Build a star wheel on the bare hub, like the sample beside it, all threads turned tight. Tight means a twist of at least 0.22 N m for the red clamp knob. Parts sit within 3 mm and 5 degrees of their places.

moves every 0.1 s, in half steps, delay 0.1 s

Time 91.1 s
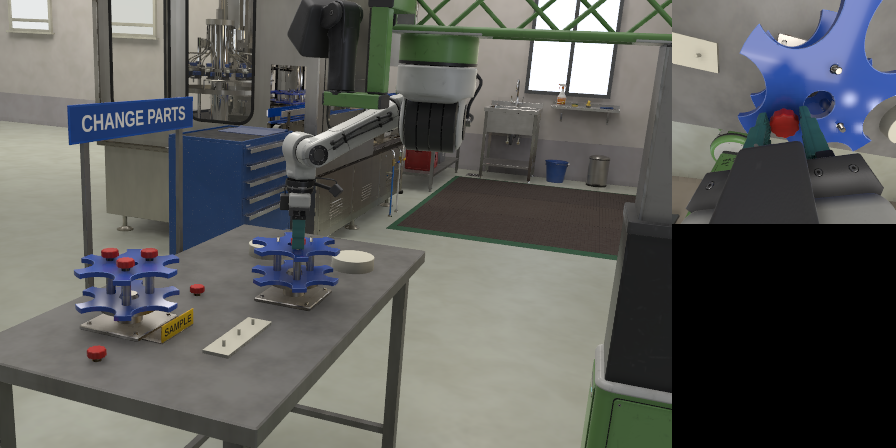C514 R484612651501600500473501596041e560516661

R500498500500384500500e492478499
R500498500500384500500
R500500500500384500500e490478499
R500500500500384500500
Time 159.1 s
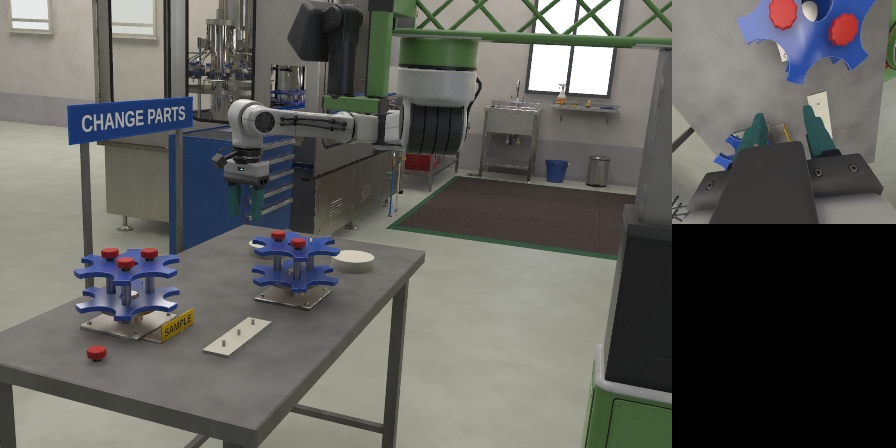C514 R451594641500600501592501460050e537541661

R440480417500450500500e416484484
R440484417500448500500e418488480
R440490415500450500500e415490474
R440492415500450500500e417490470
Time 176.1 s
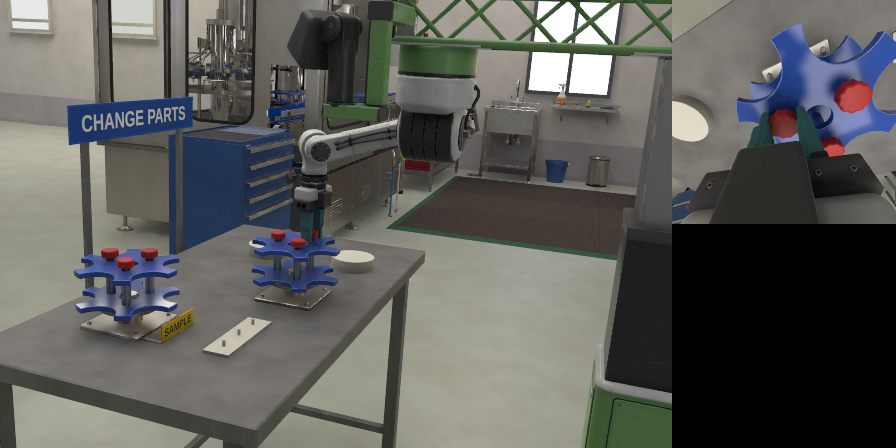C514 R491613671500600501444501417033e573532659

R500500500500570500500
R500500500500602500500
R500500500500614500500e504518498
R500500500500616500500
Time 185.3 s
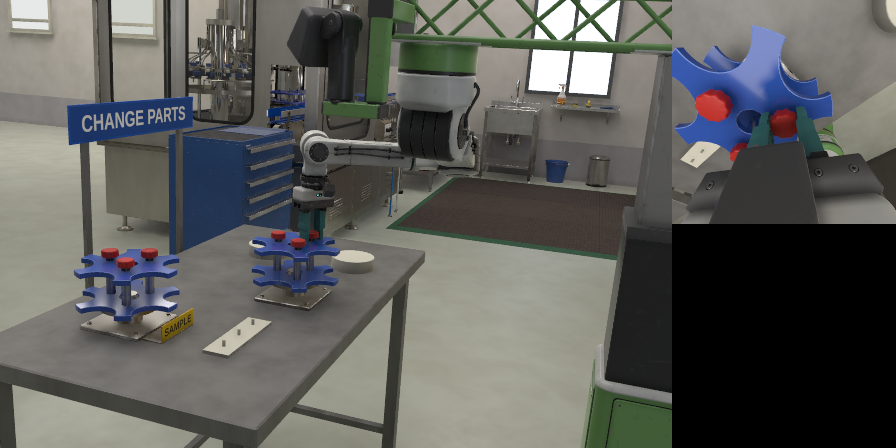C514 R491613671499600500590501543033e576556655

R502500498500614500500
R502500498500614500500e495532490
R500500498498616500500
R500500498498616500500e493534489
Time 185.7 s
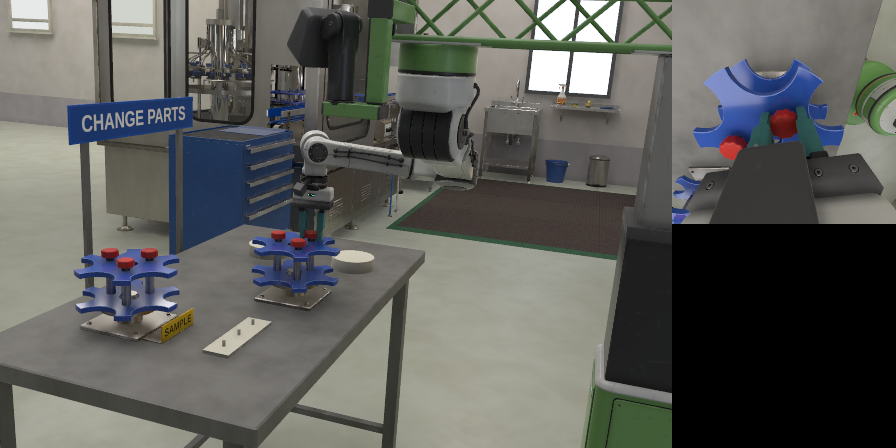C514 R491613671499600500593501463033e575563653

R500500498500592500500
R500500498500546500500
hold
hold
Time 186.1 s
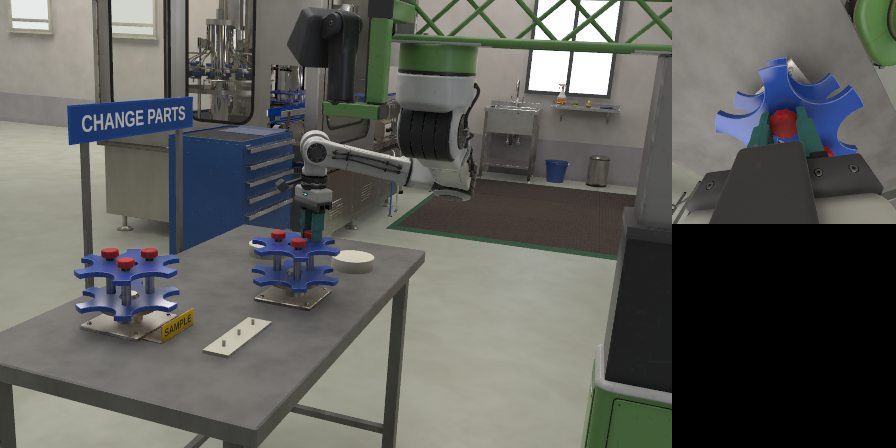C514 R491613671500600501562501421033e574566651

R500500500498500500510
R500500498498500500508
hold
hold
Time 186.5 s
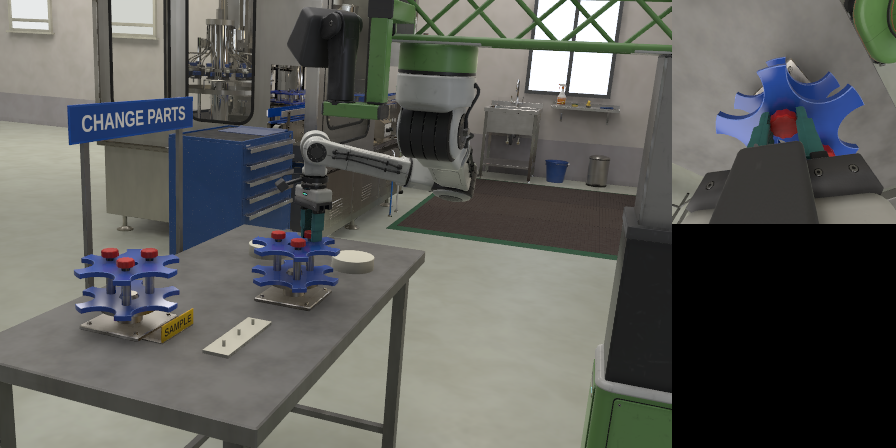C514 R491613671500600500562500421038e574567651

R500498500500492500500
R500498502500454500500
R500500500500412500500e507468511
R502500500500388500500
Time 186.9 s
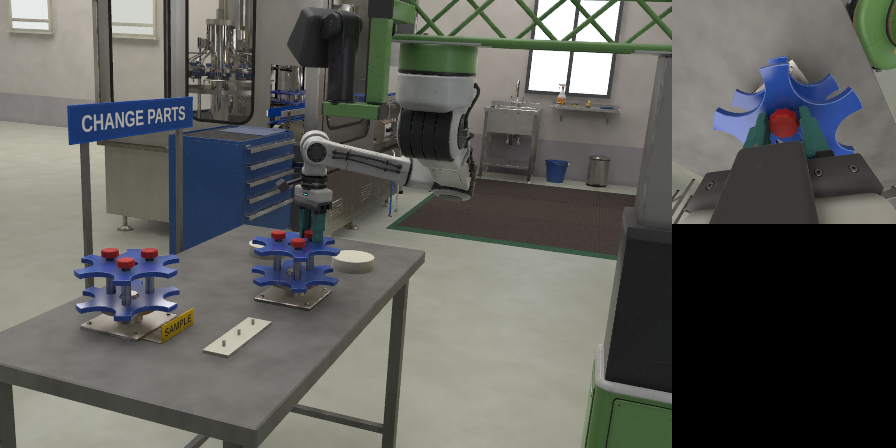C514 R491613671500600500577500437041e574564652

R502498500500384500500e507462511
R500498500500384500500
R500498500500384500500e503462512
R500500500500384500500
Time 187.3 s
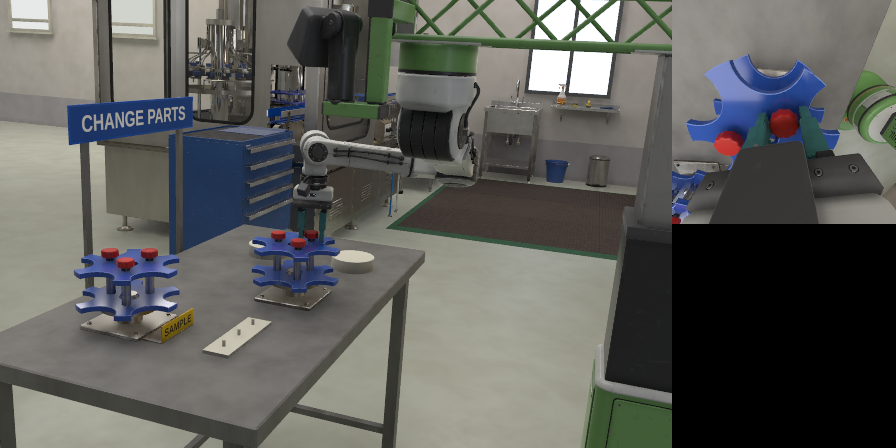C514 R491613671500600500599500515041e575556655

R500500500500386500500
R500500498500386500500e501468508
R500498500500384500500
R500498500500384500500
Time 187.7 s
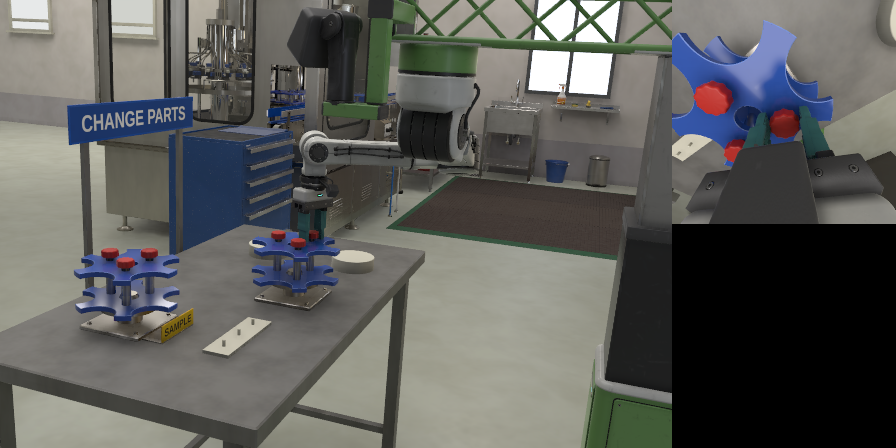C514 R491613671500600500556500583041e575549656

R500500500498384500500
R502500500500384500500e499470506
R500498500500384500500
R500498498500384500500
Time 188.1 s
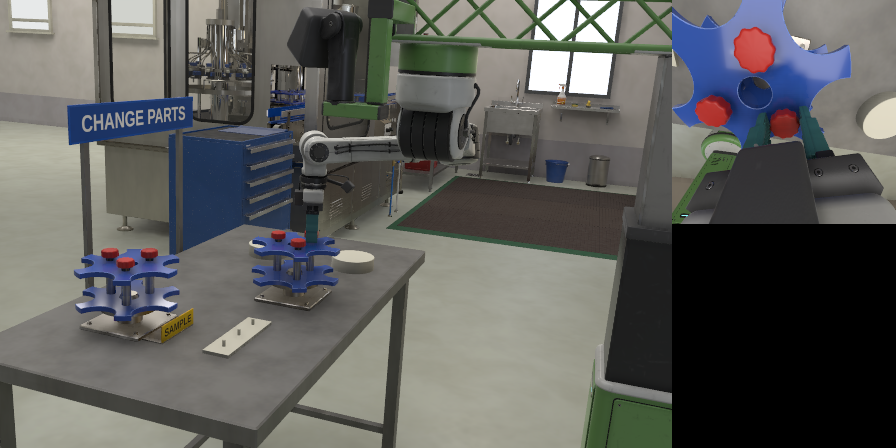C514 R491613671500600500475500597041e575544658

R500500500500384500500e496476504
R502500500500384500500
R500498500500386500500
R500500500500386500500e498480502
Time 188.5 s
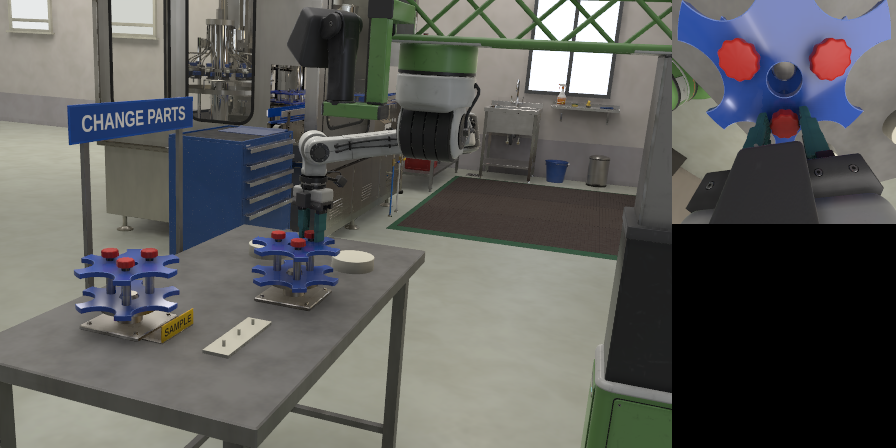C514 R491613671501600500417500555041e575540658

R500498500500384500500
R500498500500384500500
R500500500498384500500e498480502
R500500500500384500500
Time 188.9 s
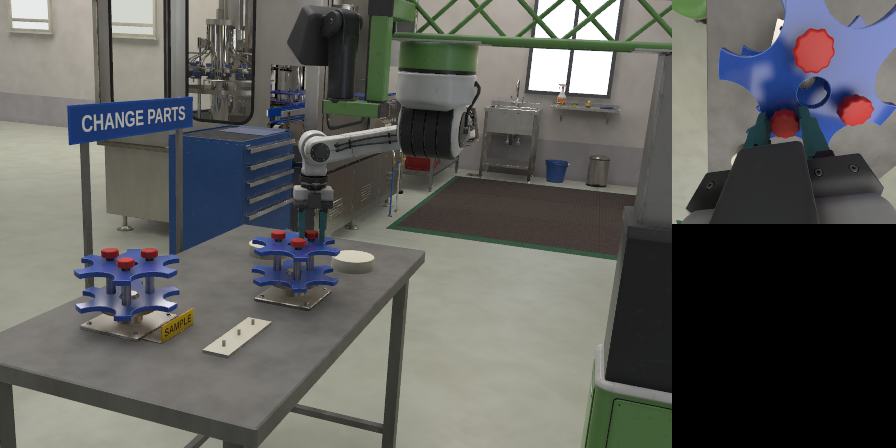C514 R491613671501600500403501475041e574536659

R500498500500392502500
R500500500500430500500
hold
R500500500500496500500
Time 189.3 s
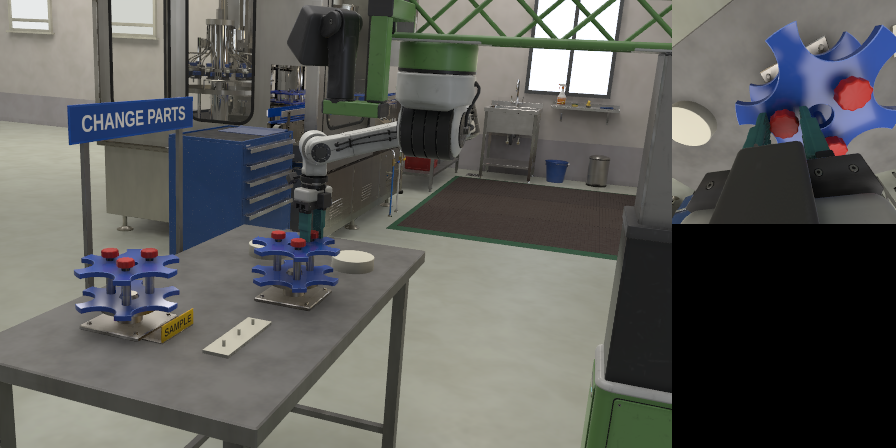C514 R491613671500600500443500418041e573533659

hold
hold
R500498500500500500460
hold
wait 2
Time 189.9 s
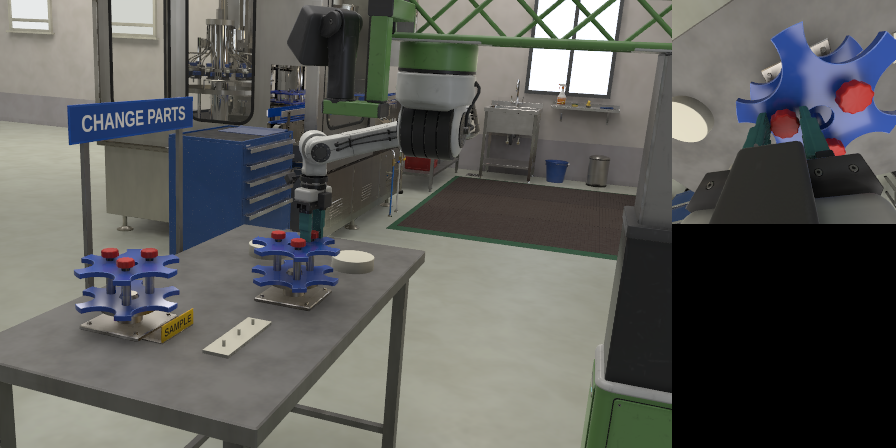C514 R491613671500600500444500417041e573533659

hold
R500500500
Re498492502
hold
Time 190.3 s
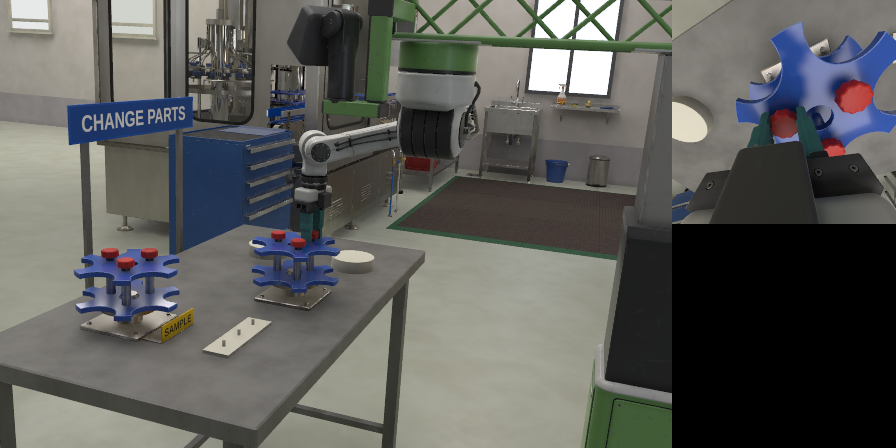C514 R491613671500600500444500417033e573532659

R500500500500526500500
R500500500500570500500
R500500500500602500500
R500500500500614500500
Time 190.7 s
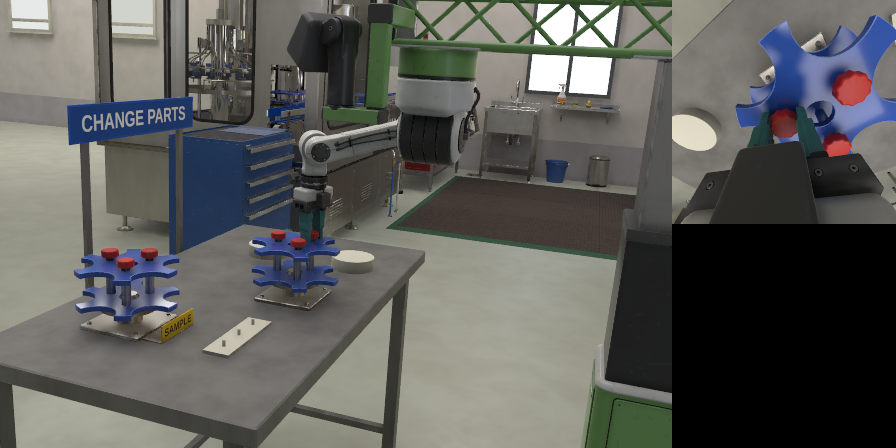C514 R491613671500600500421500439033e574535659

R500500500500616500500e502516498
R500500500500616500500
R502500500500616500500
R502500500500616500500
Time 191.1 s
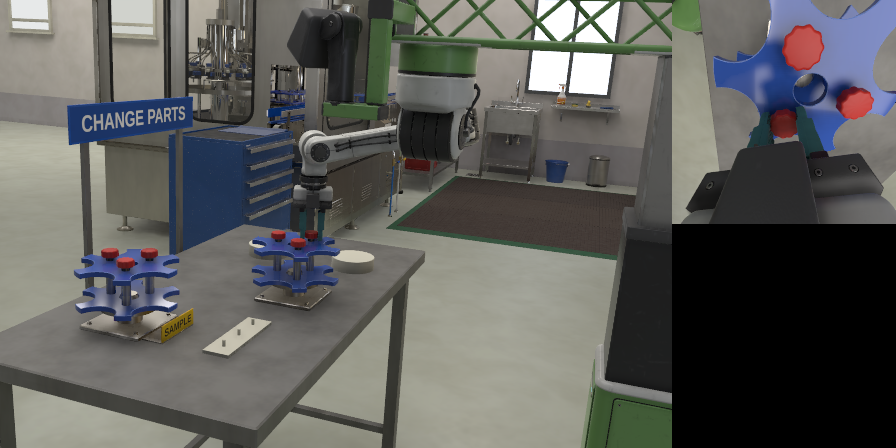C514 R491613671500600500400500507033e574537659

R502500500500616500500e504522496
R502500500500616500500
R502500500500616500500e504522496
R502500500500616500500
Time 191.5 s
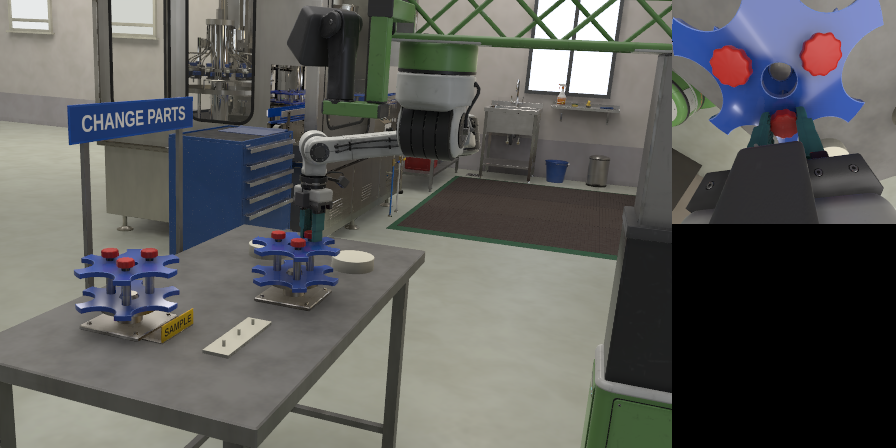C514 R491613671500600500447500585033e575544657

R502500500500616500500e502522496
R502500500500616500500
R502500498500616500500
R502500498500616500500e501526494
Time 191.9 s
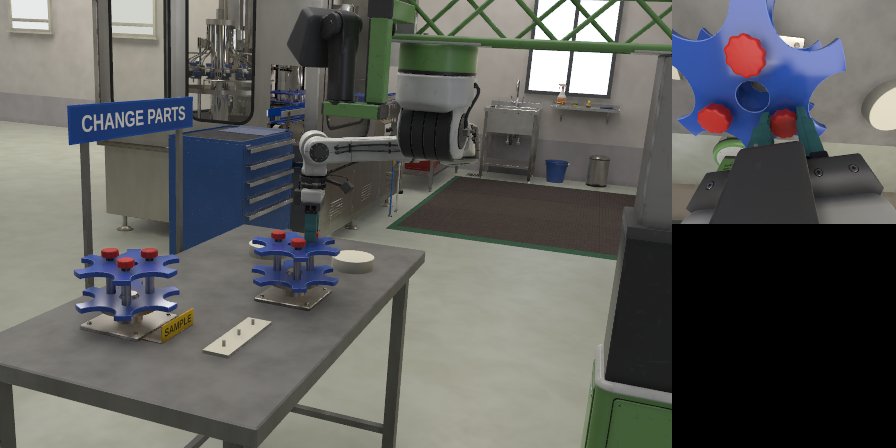C514 R491613671500600500528500596033e576549656

R502500498500616500500
R502500498500616500500
R502500498500616500500e499530492
R502500498500616500500
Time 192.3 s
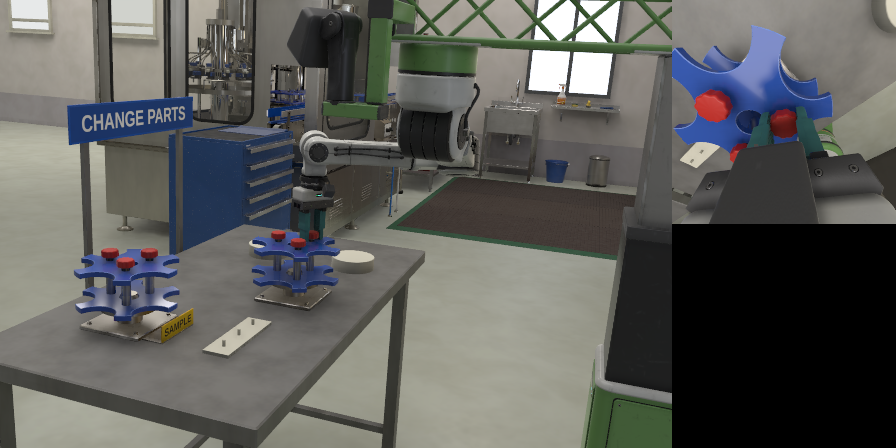C514 R491613671500600500590500543033e576555655

R502500498500616500500
R502500498500614500500e497530490
R500500498500614500500
R500500498500616500500
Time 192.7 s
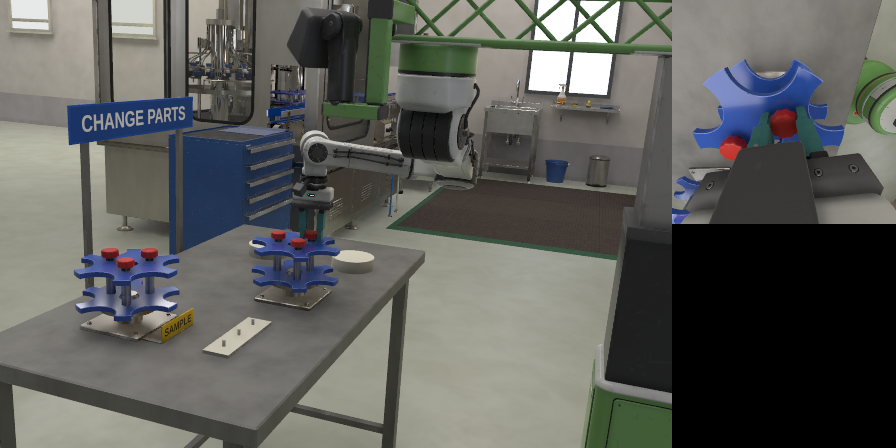C514 R491613671500600500593500463033e575562653

R500500498500592500500e495532488
R500500498500546500500
hold
hold
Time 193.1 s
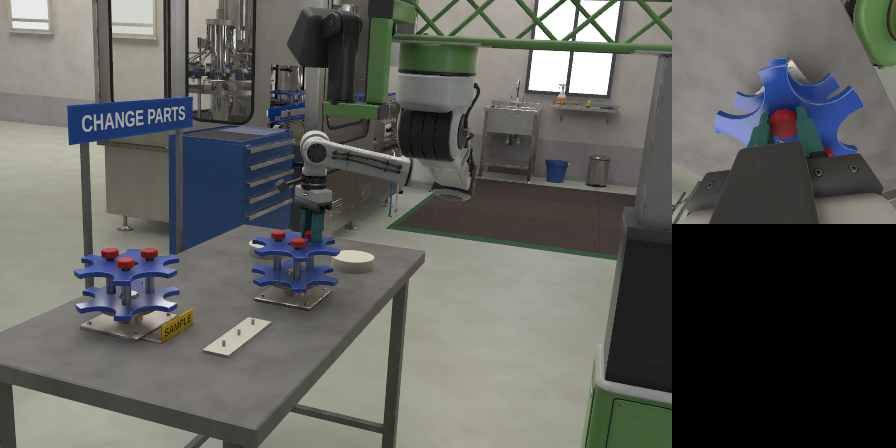C514 R491613671500600501562501421033e574566651

R500500498500500500510
R500500498500500500508
hold
hold
hold
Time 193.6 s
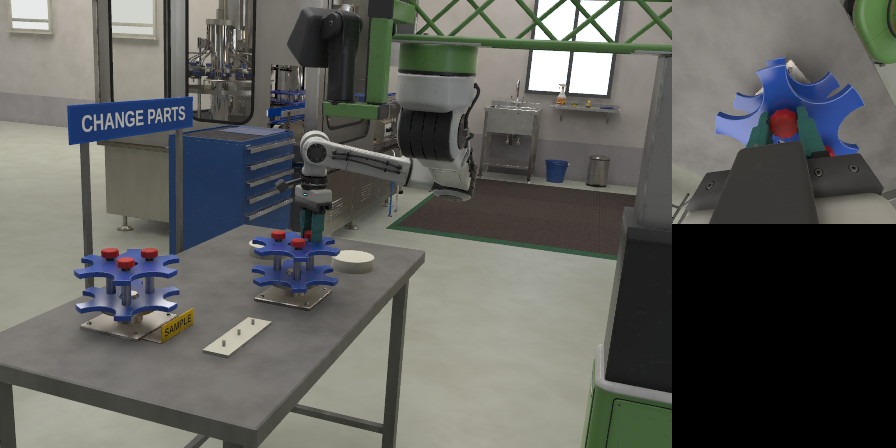C514 R491613671500600500562500421043e574566651

hold
R500500500500492500500
R500500500500454500500
R500500500500412500500e507468511
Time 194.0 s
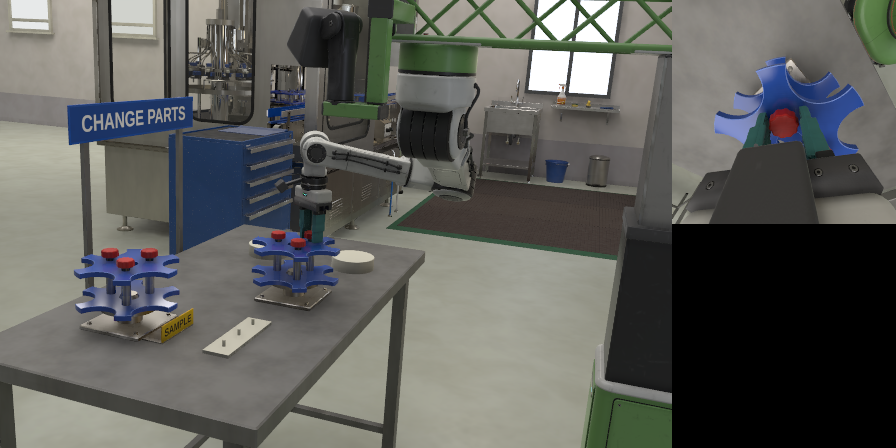C514 R491614670500600500566500425041e574565652

R502498502500390500500
R502498500498384500500
R500498500498384500500e503462512
R500500500500384500500
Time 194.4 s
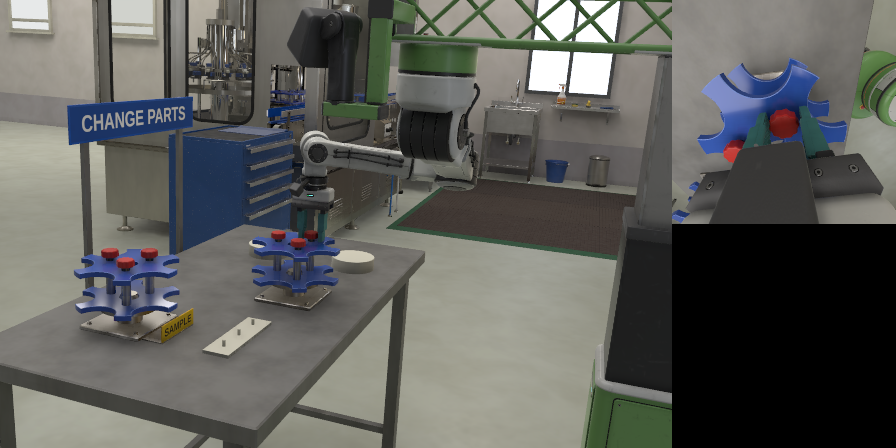C514 R491613671500600500600500494041e575558654

R500500500500384500500
R500500498500384500500e503470508
R500498500500384500500
R500498500500384500500e501468508
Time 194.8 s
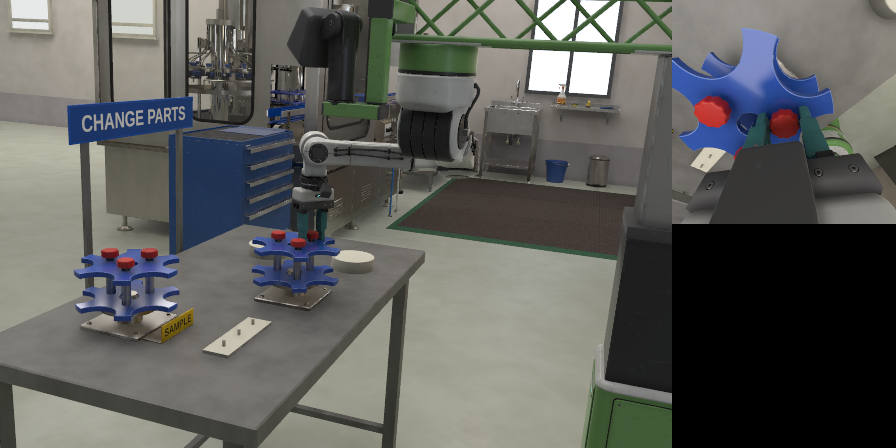C514 R491613671500600500571500570041e576551656

R500500500500384500500
R500498500500384500500e499472506
R500500498500384500500
R500498500500386500500e497468506
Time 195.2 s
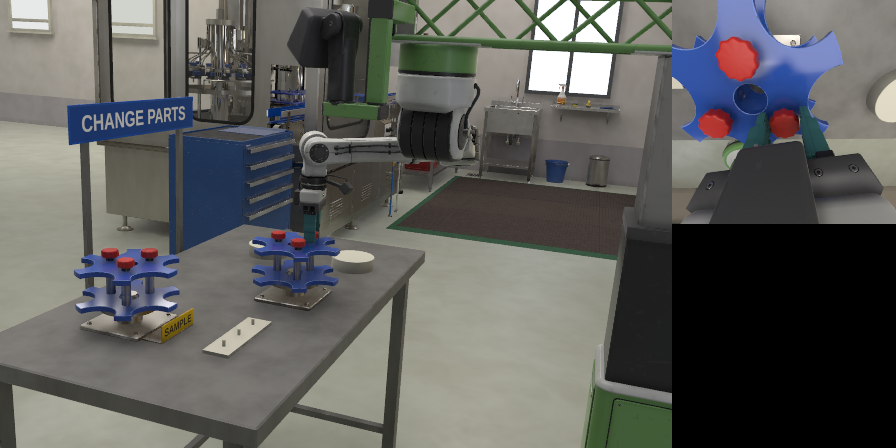C514 R491613671500600500495500600041e575545657

R500500500500386500500
R502498500500384500500
R500500500500384500500
R500500500500384500500e494474505
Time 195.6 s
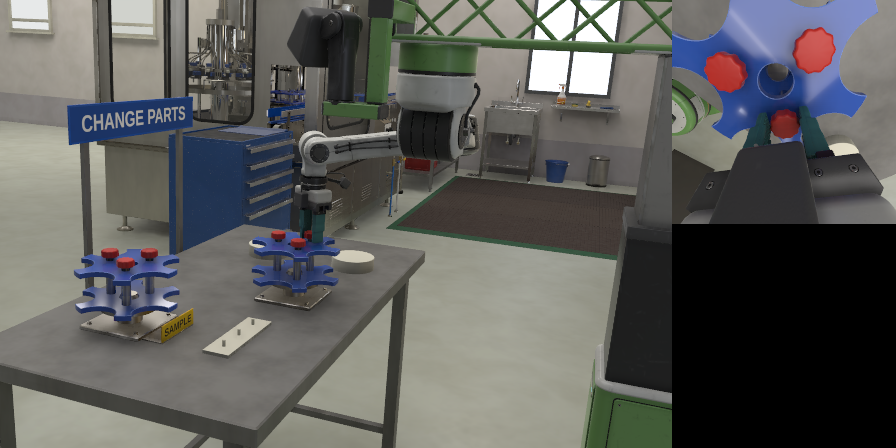C514 R491613671500600500430500571041e575541658

R500500500500384500500
R502498500500384500500
R500500500498384500500
R500498500500384500500e498476502
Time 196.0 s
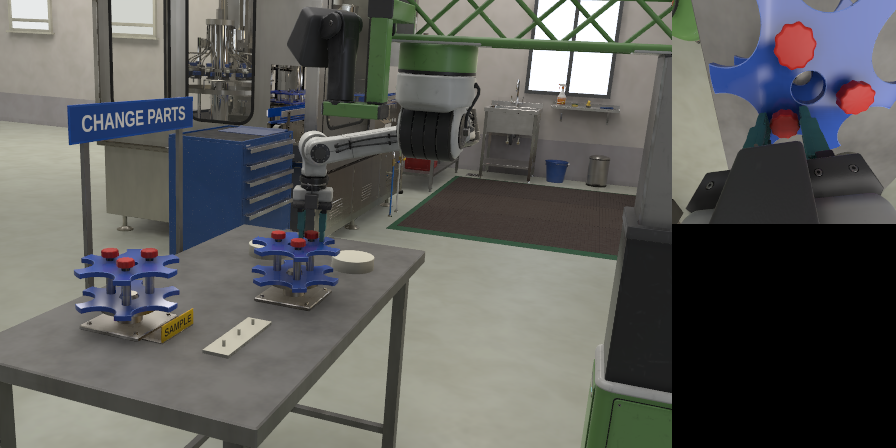C514 R491614671500600500401500485041e574536659

R500498500500386500500
R500498498500392500500
R500500500500430500500
hold
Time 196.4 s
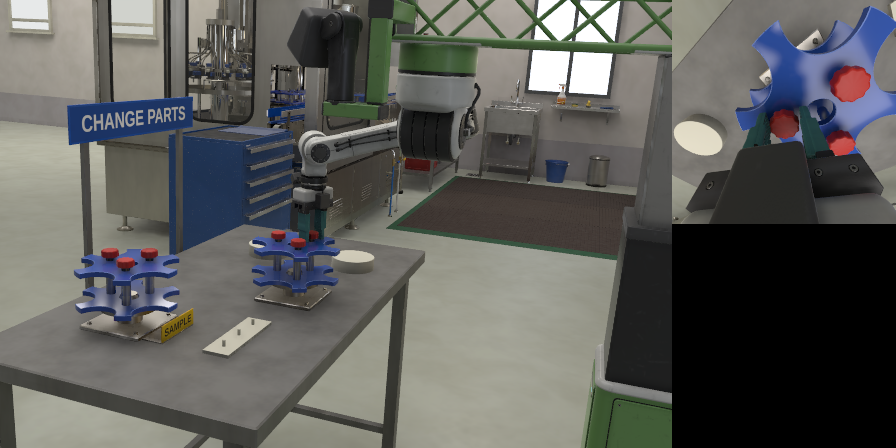C514 R491613671501600501440501420041e573533659

hold
hold
R500500500500500500460
hold
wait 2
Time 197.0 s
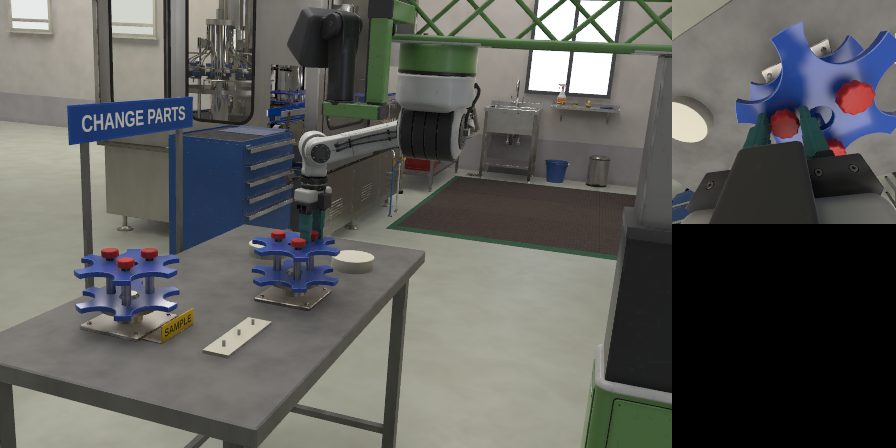C514 R491613671500600501444501417040e573533659

hold
hold
hold
hold
R500498500500524500500
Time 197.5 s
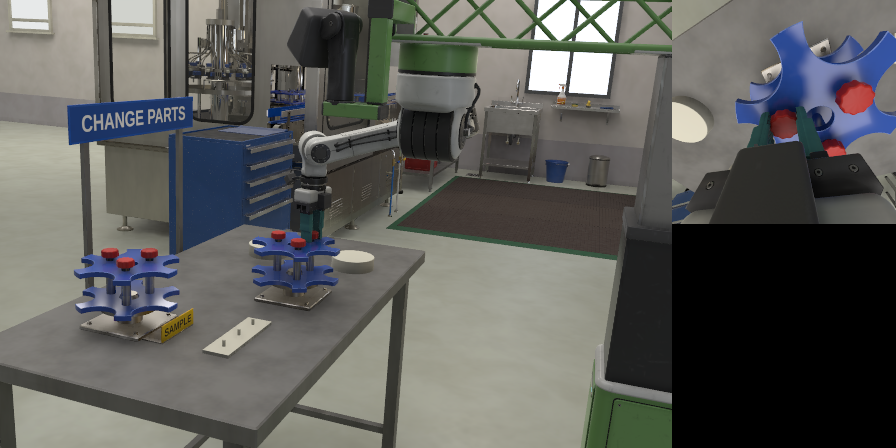C514 R491613671500600501444501417033e573533659

R500498500500566500500e500504500
R500500500500598500500
R500500500500608500500
R500500500500610500500
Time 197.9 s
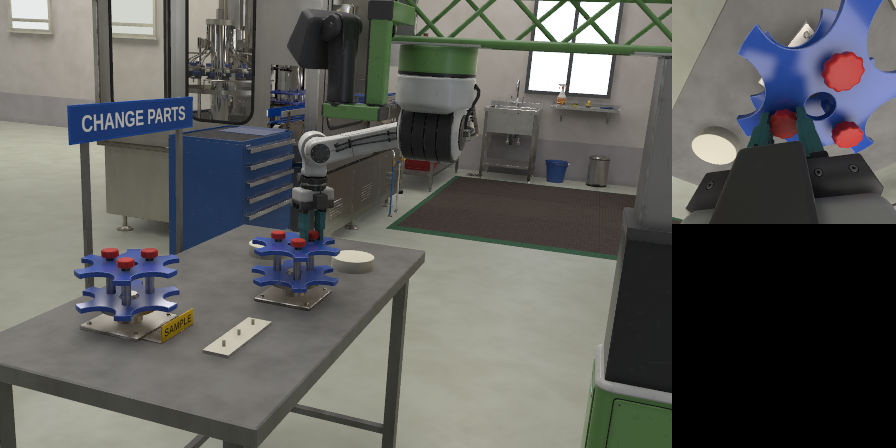C514 R491614671501600500407501463033e573535659

R500500500500612500500e504516498
R500500500500612500500
R502500500500610500500
R502500500500610500500
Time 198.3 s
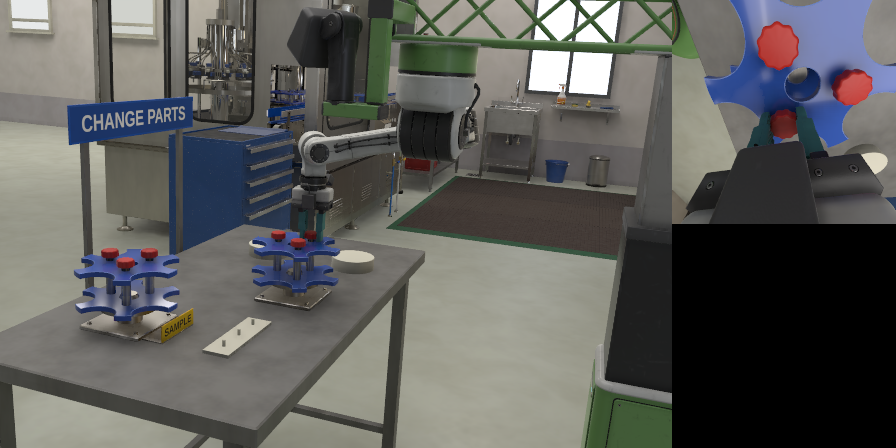C514 R491614671501600500405501532033e574538659

R502500500500610500500e508520495
R502500500500610500500
R502500500500610500500
R502500500500612500500e504520496
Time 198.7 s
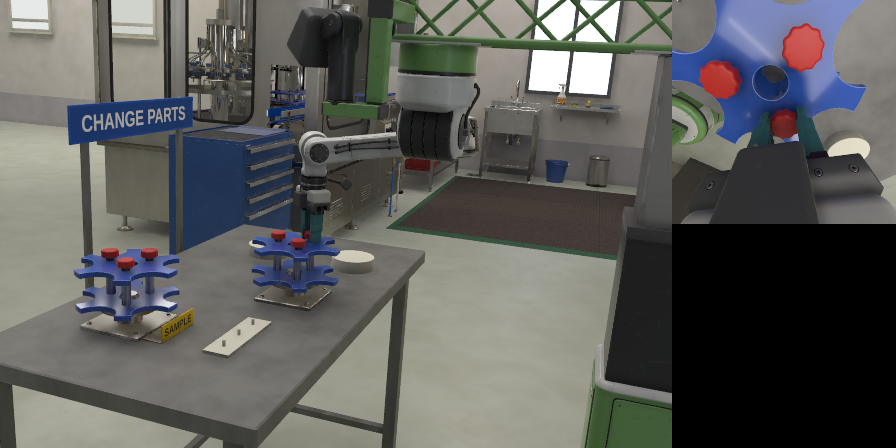C514 R491614671500600499466501594033e575544657

R502500500500612500500
R502500500500610500500
R502500498500610500500
R502500498500610498500e501524494
